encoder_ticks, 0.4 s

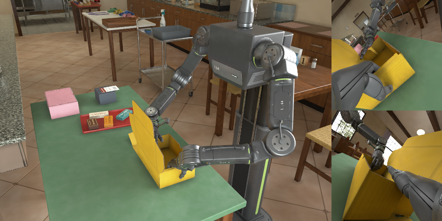R joints 5 34 -36 86 114 -36 -81, 415 -84 27, 10 56 -82, 50 69 53, 26, tips 47 87 62, 23 122 80, 4 129 85, -14 122 82, -33 103 72. L joints 24 36 -45 88 78 -65 -69, 423 125 32, 0 -4 -100, 5 100 -4, 4, tips 14 -33 102, 18 -49 104, 4 -50 103, -10 -51 101, -23 -51 91. Torso joints 812. Base. Camera 901 884 796, -43 -78 -46, -88 48 0
2107,2439,1637,3027,3342,1636,1126,26,47,87,62,23,122,80,4,129,85,-14,122,82,-33,103,72,2316,2453,1534,3051,2940,1307,1259,4,14,-33,102,18,-49,104,4,-50,103,-10,-51,101,-23,-51,91,812,0,0,2048

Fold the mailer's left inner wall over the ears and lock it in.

2107,2423,1642,2998,3358,1619,1114,26,48,87,62,23,122,80,3,129,85,-14,122,82,-35,101,74,2311,2442,1538,3023,2958,1315,1227,0,17,-55,91,17,-37,99,4,-48,102,-10,-49,101,-22,-51,92,811,0,0,2048
